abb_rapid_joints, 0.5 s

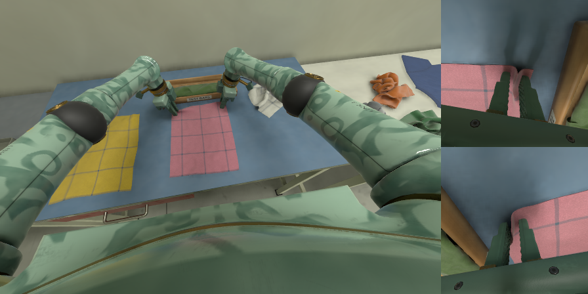R joints 74 5 -77 30 107 -84 -42, 617 -94 880, 3 24 -97, -100 4 -2, 14. L joints 73 7 -73 31 104 -89 -56, 609 127 876, -2 -20 -98, 97 -22 3, 14. Torso joints 380. Base. Camera 116 -10 1398, 47 -7 -88, -15 -99 0
T_ROB_R: MoveAbsJ [74.2,4.7,-77.1,30.2,106.6,-83.5,-42.0], vmax, fine, tool0;
T_ROB_R: g_MoveTo 14.3;
T_ROB_L: MoveAbsJ [72.9,7.2,-72.9,31.3,104.2,-89.5,-56.2], vmax, fine, tool0;
T_ROB_L: g_MoveTo 14.3;
Set_torso [380.0];
Set_base [0.0,0.0,0.0];

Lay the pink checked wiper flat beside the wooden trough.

T_ROB_R: MoveAbsJ [73.9,7.0,-77.6,35.1,104.5,-81.1,-40.3], vmax, fine, tool0;
T_ROB_R: g_MoveTo 24.3;
T_ROB_L: MoveAbsJ [73.0,6.5,-72.9,30.2,102.2,-86.4,-58.0], vmax, fine, tool0;
T_ROB_L: g_MoveTo 29.3;
Set_base [-0.1,-0.1,0.0];
